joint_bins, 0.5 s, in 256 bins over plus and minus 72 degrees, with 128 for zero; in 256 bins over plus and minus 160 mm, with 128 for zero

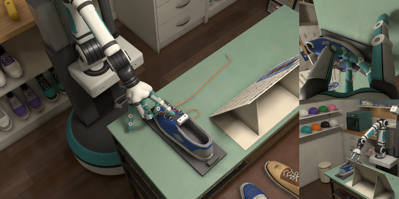R joints 8 -16 133 14 24 -148, 538 -39 67, 64 1 -77, -49 77 -40, 1, tips 0 -8 132, 98 -32 141, 5 5 132, -7 9 135, -94 -31 143. Torso joints 450. Base. Camera 1087 -420 1114, -48 33 -81, 66 75 -8

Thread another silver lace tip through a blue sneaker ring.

129 127 129 129 128 126 0 128 128 128 128 128 128 128 128 128 128 128 128 128 128 128 128 128 128 128
